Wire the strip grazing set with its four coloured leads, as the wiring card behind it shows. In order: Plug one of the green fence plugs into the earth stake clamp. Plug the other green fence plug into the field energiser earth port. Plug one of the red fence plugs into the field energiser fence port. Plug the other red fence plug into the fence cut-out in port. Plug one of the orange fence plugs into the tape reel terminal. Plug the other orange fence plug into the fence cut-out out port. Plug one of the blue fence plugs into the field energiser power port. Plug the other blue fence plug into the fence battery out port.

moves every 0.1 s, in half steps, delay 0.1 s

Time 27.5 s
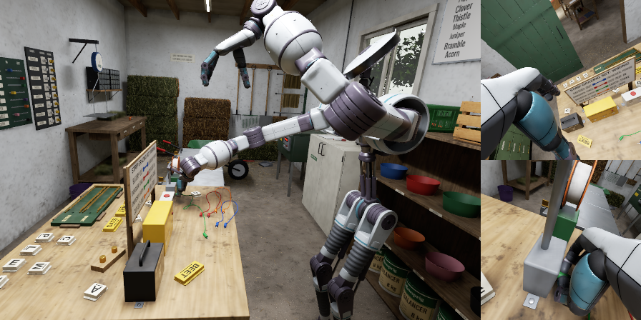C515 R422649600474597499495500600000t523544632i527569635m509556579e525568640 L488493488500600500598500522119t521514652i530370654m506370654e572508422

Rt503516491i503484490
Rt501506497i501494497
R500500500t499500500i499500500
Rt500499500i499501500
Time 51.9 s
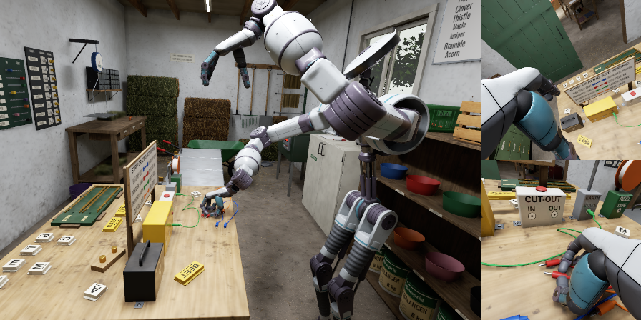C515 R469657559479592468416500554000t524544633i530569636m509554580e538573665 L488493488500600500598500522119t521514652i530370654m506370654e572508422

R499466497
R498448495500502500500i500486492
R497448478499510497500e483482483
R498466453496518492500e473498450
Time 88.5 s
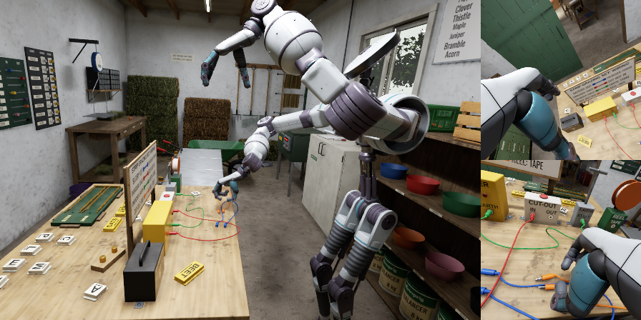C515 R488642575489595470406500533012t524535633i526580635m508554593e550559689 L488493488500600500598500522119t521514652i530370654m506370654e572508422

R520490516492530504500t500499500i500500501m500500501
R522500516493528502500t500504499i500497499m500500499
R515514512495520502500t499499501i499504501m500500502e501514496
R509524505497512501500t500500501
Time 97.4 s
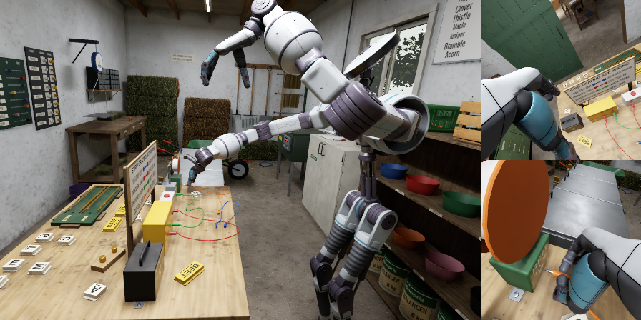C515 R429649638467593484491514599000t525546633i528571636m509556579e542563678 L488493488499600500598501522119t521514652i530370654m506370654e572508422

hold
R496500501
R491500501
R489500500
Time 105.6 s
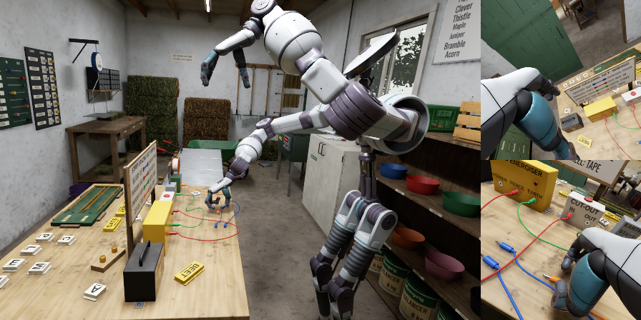C515 R480652568505597478402500482011t524536633i526581636m509554593e547561686 L488493488500600500598500522119t521514652i530370654m506370654e572508422

R500524500e499506496
R500518500e501506496
R500510500498500499500e503504499
Re500502500
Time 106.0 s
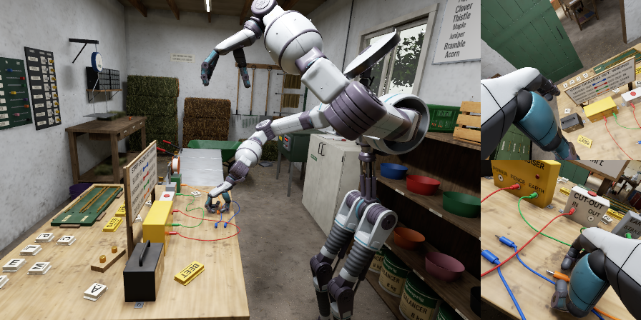C515 R480657568504597478402500482011t524536633i526581636m509554593e547564684 L488493489499600500598501521119t521514652i530370654m506370654e572508422

R500504500
hold
Ri500498500
Rt500503501i500495500
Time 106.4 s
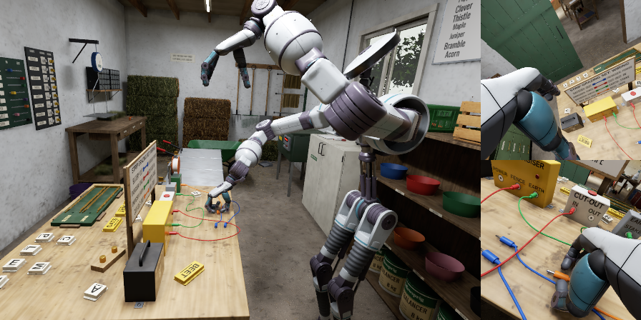C515 R480657568505597477402501482011t524536633i526581636m509554593e547564684 L488493488500600500598500522119t521514652i530370654m506370654e572508422

hold
Ri501495500
Rt501498500i501495500
Rt500497500i500495500
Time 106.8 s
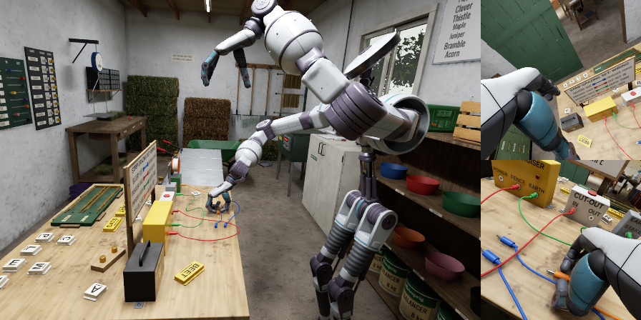C515 R480657568505597477402500482006t524538633i527575636m509554593e547564684 L488493488499600500598501522119t521514652i530370654m506370654e572508422

Ri500495500
Ri501495500
Rt500499501i501494500
Ri501495500
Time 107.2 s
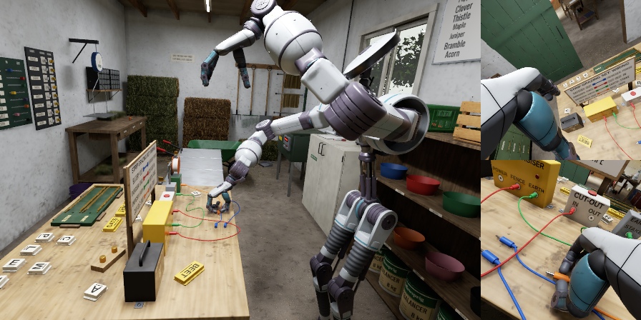C515 R480657568505597477402501482005t524536632i527569636m509554593e547564684 L488493488500600500598500522119t521514652i530370654m506370654e572508422

Ri500495499
Ri500499499
Rt501506499i501494497m500500498
Rt501503500i501497498m500500497
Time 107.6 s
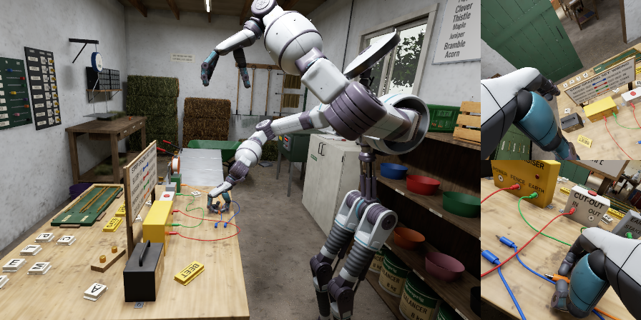C515 R480657568505597477402501482002t524537632i528565635m509554592e547564684 L488493488500600500598500522119t521514652i530370654m506370654e572508422

Rt501503499
Rt501505499i501495497m500500498
Rt500505499i501494497
Rt500506499m500500499
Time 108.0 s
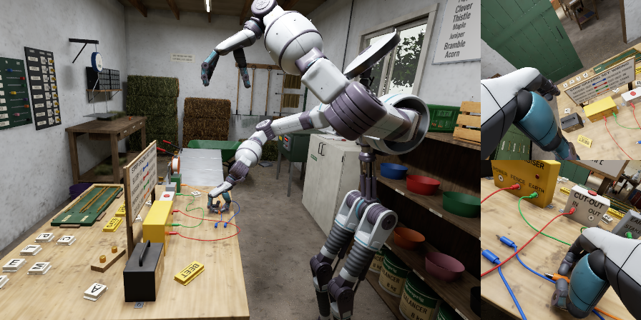C515 R480657568505597477402500482001t524538633i528565636m509554589e547564684 L488493489500600500598500522119t521514652i530370654m506370654e572508422

Ri501493496m500500499
Rt500507498i501492496
hold
Rt501509498i502491495m500500499
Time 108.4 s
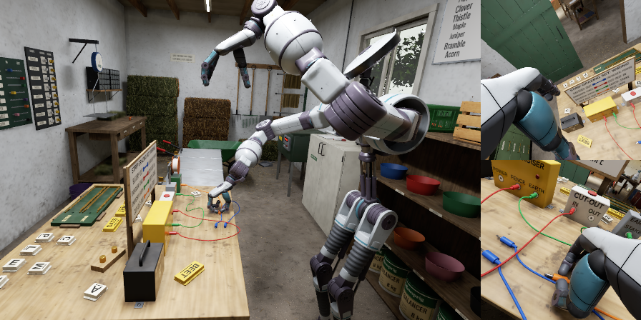C515 R480657568505597477402500482001t524538633i528564636m509554588e547564684 L488493488500600500598500522119t521514652i530370654m506370654e572508422

R500498500
R500490500t501510497i502490494m500500499
R498476499499502502500t501511496i502489493m500500499
R498458499
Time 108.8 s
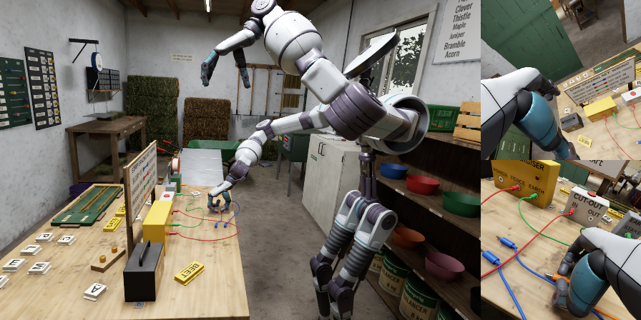C515 R480655568505597477402500482000t524539634i528565636m509554587e547563684 L488493488500600500598500522119t521514652i530370654m506370654e572508422

R497454501500510500500t501512495i503488492m500500499
R493464502500522500500
R489480500501532498500t501513494i503487491m500500499e490504486
R483488500500536500500
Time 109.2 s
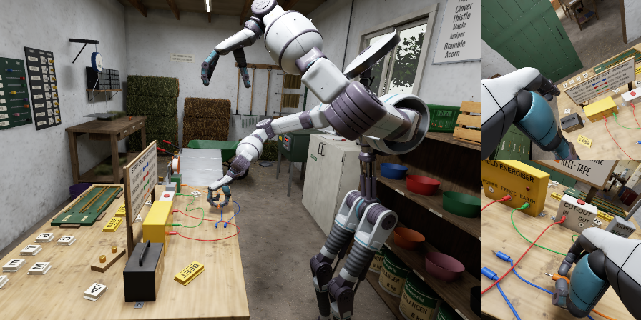C515 R478647568501597477400500496000t524539633i528565636m509554586e547562685 L488493489500600500598500522119t521514652i530370654m506370654e572508422

R480492497502536501500t501514494i503486490m500500499
R484498498502538501500
R484498498502538501500t501515494i503485490m500500499
R485500501502538501500t501515493i503484489m500500499e482518466
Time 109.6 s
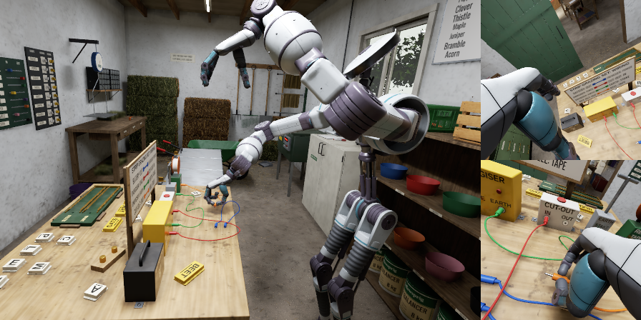C515 R474646568495597477403500523000t524539633i528565637m509554585e544566679 L488493488500600500598500522119t521514652i530370654m506370654e572508422

R485500501502538501500e481516464
R485500499500538500500t501516492i503483488m500500499e482518462
R484500497500536500500
R485502499503536499500t502517492i504482487m500500499
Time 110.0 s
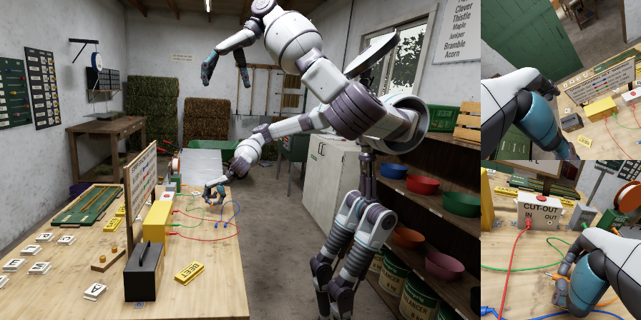C515 R471645568490597479411500545000t525539633i528565637m509554584e541569674 L488493488500600500598501522119t521514652i530370654m506370654e572508422

R485502499503538499500
R485500499502538501500t502518491
R486502497502538501500t501519491i504481486m500500499e482516454
R486500497502538501500
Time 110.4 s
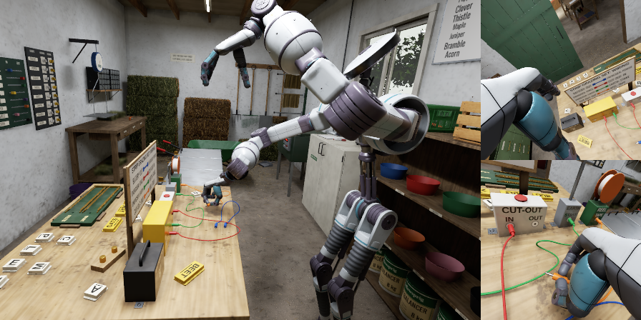C515 R468646568485597482426500567000t525540633i528565637m509554584e539574666 L488493488500600500598500522119t521514652i530370654m506370654e572508422

R484500498502538501500t502520490i505480485
R485502499503536499500
R484500497500536500500
R484500498500538500500t502521489i505479484m500501499e485514452
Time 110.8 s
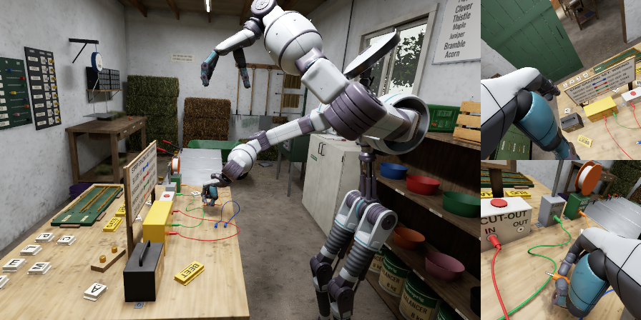C515 R464645568480597488449500586000t525540633i528565637m509554583e535578654 L488493488500600500598500522119t521514652i530370654m506370654e572508422

R484502498502538501500e486512450
R482500498503536499500t502522489i505478483e486512449
R480498497501536498500e491512448
R477500498500536500500t502523488i505477482m500500499e491510448
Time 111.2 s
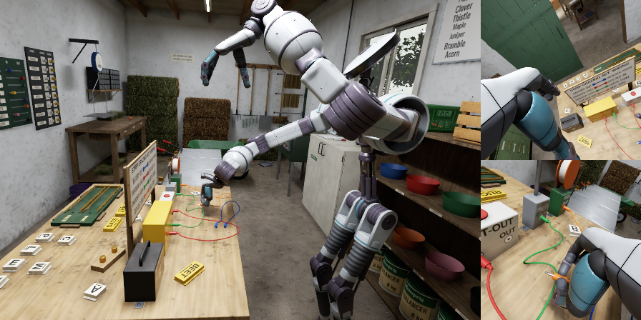C515 R460645568478597494474501597000t525540633i528565637m509555582e533581644 L488493488500600500598500522119t521514652i530370654m506370654e572508422

R475500500502532501500e489508452
R475500500502522501500t502524487i505476481e491504461
R477502500502512501500e492500474
R485498501500506500500
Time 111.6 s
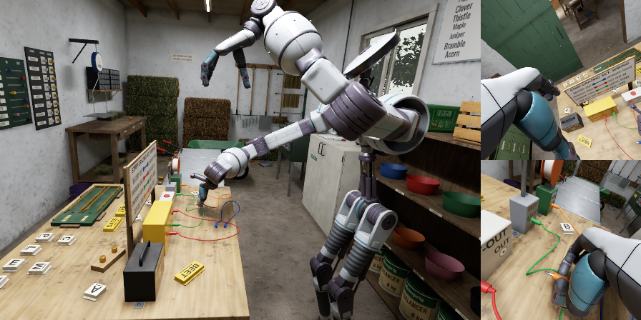C515 R456646568478597498490500600000t525540633i528565637m509555581e531582637 L488493488500600500598500522119t521514652i530370654m506370654e572508422

R497500501500502500500t503525486i506475480m500500499
hold
Rt502526486i506474479m500500498
hold
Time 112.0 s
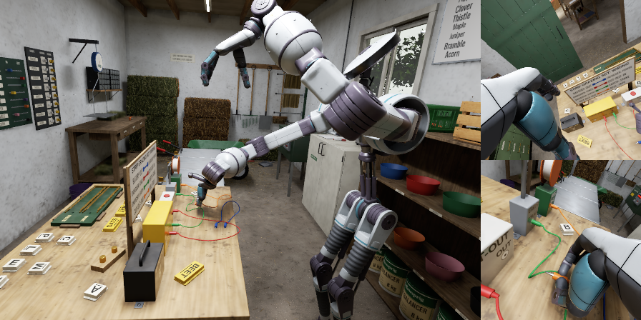C515 R454645568477597498492500600000t525540633i528565637m509555580e531582635 L488493489500600500598500522119t521514652i530370654m506370654e572508422

Rt503527485i507473478
hold
hold
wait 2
R479498499
